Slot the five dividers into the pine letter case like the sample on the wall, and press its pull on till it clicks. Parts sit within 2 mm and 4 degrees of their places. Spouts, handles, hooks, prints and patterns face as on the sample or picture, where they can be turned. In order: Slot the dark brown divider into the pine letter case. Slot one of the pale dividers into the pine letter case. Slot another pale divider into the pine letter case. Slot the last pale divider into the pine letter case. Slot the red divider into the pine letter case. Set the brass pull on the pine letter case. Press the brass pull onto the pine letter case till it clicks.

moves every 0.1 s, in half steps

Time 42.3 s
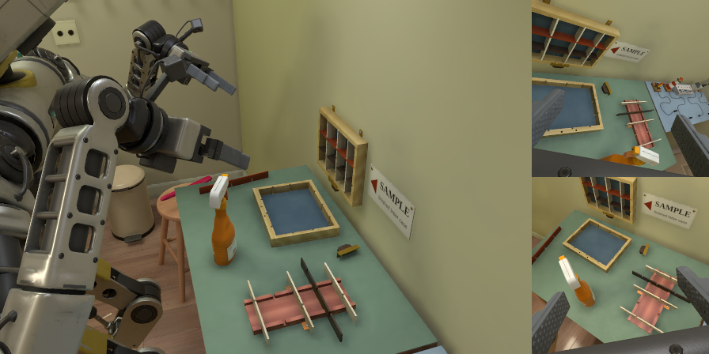C532 R476579393549563560583488445110e437595311 L473584481580546460480458411110e398617533

hold
B501500505
B504500518
B508500535
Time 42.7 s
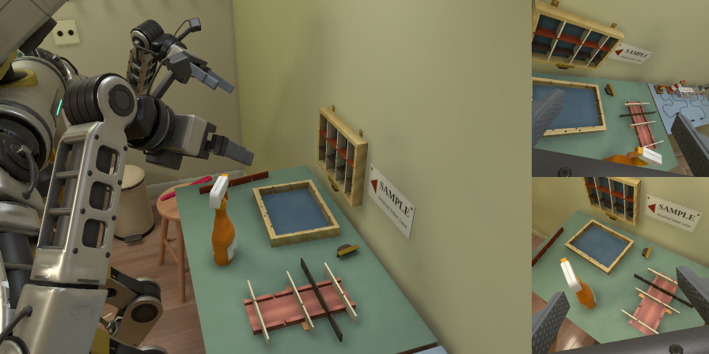C532 R478579397547563562585488448110e440595313 L472584485581546463483459411110e396617534

L501500502 B512501550
R501500504 L499500503 B514501560
B515501565
B514501565
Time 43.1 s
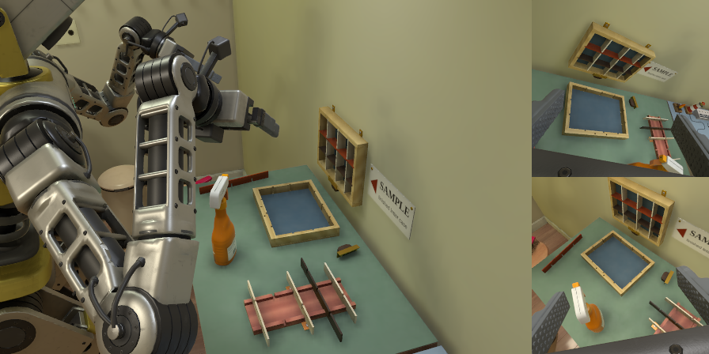C532 R487579419535563569593488464110e464595327 L464584504586546479500458409110e382617538

B513501559
B511500549
R499500498 B508500535
B504500518
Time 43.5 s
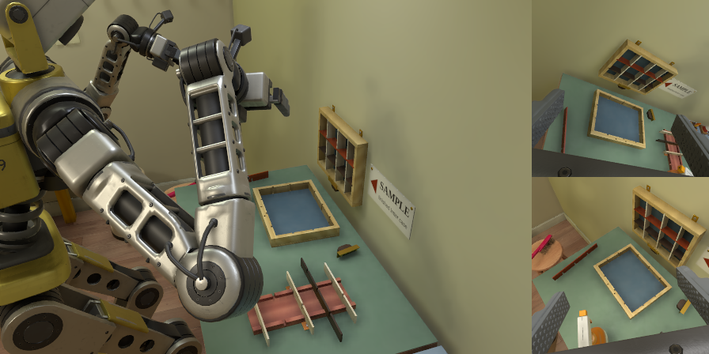C532 R491579436525563573597488477110e482595344 L457584517589546490512458410110e369617539

L502500499
R499500498 L501500497
hold
L500500500
hold
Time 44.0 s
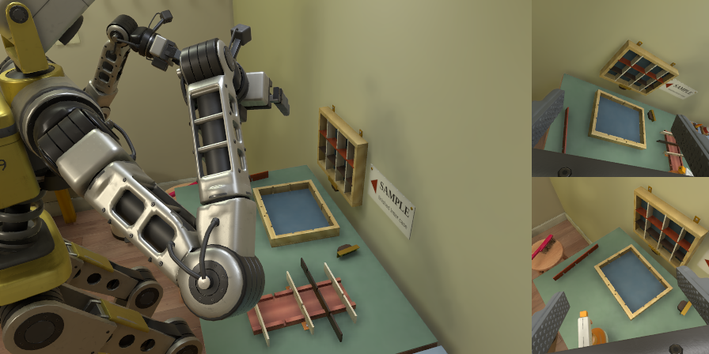C532 R491579436525563573597488477110e482595344 L457584516589546491512458410110e368617539

hold
R501500497
R505500496
R511500490498500501500
R518500484
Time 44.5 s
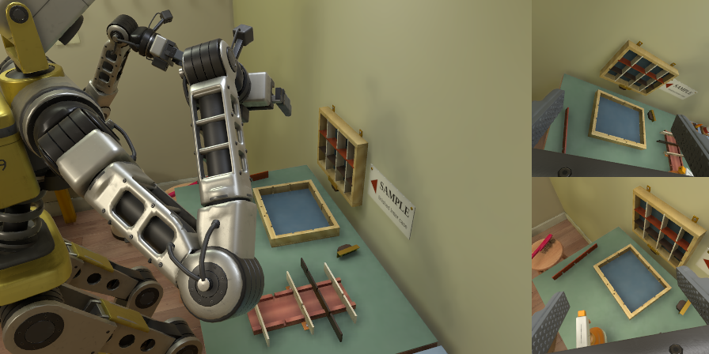C532 R492579435525564573597488477110e482596344 L457584516589546491512458410110e368617539

R522502478499500503500
R524504476497500503500
R525510475497502503500
R525516475496506501500
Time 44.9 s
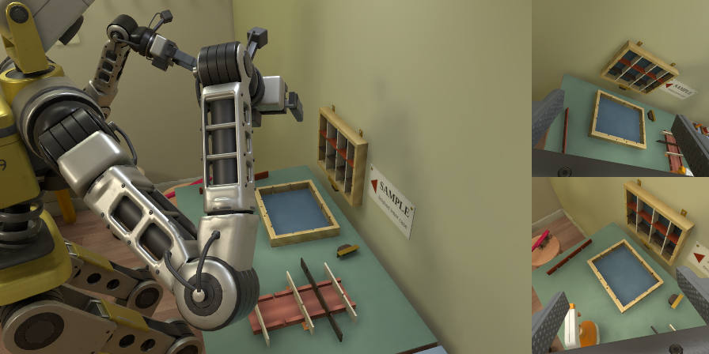C532 R497580430524565572597490477110e480600345 L457584516589546491512458410110e368617539

R527524474496514501500
R529530474499522503500
R529534474499530503500
R531534473497536503500
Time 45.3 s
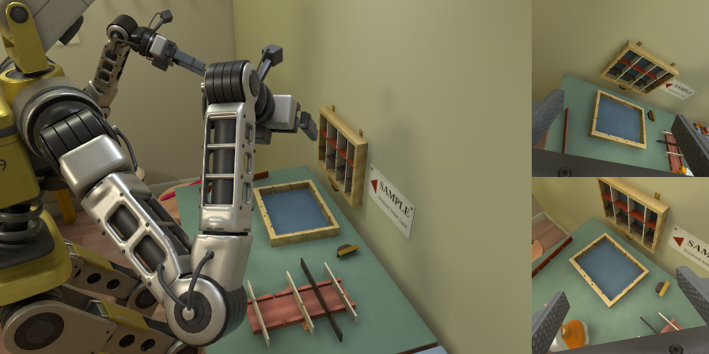C532 R504586424533567566592491463110e476607344 L457584516589546491512458410110e368617539

R531534473497538503500
R531534471499536503500
R531534471499536503500
R529534472497538503460
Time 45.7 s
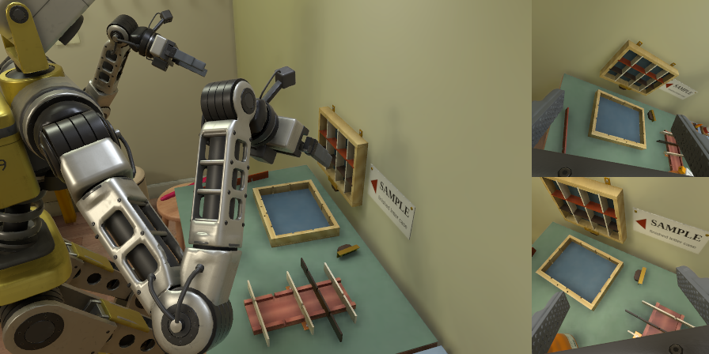C532 R511594418549569554579492439110e471611343 L457584516589546491512458410110e368617539

R529534472497538503460
R529534472499536503460
R528532470499536503460
R528532470499536503460
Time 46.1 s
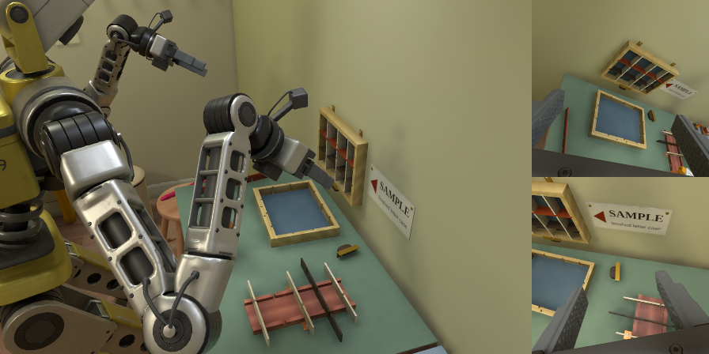C532 R517601412560571537558493419065e468613342 L457584516589546491512458410110e368617539

R526534470499536503460
R526534470499536504500e495494491
R521534474501538504500e499480484
R517534480501538502500e506466479
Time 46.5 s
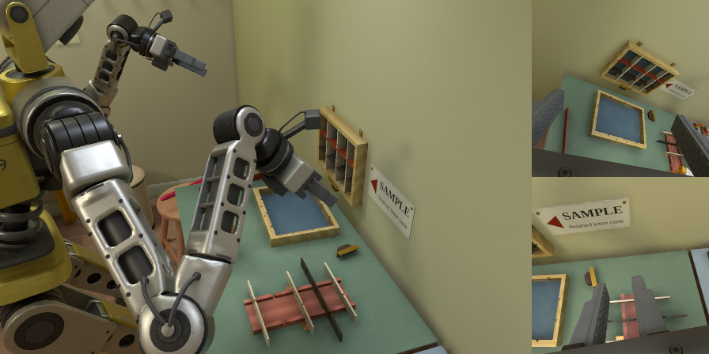C532 R523609406566572519534494406025e467612340 L457584516589546491512458410110e368617539

R508534487501536502500e516452478
R504532492501536504500e527442481
R500532494501536504500e535436491
R498532494501536504500e535450503
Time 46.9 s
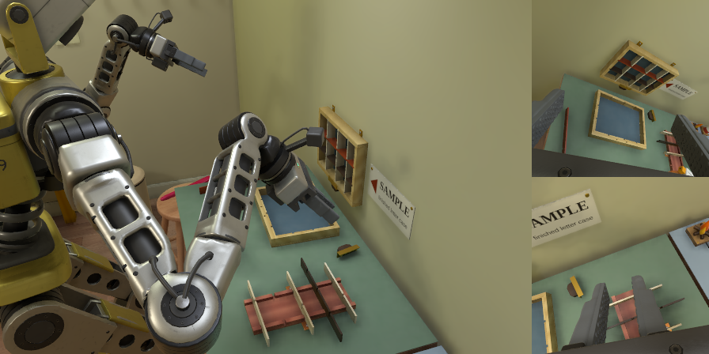C532 R524616403567574501507495400025e472600337 L457584516589546491512458410110e368617539

R498534492501536504500e532476515
R498534494503538503500e529500524
R498534494503538503500e525516532
R496534495501536504500e523518532
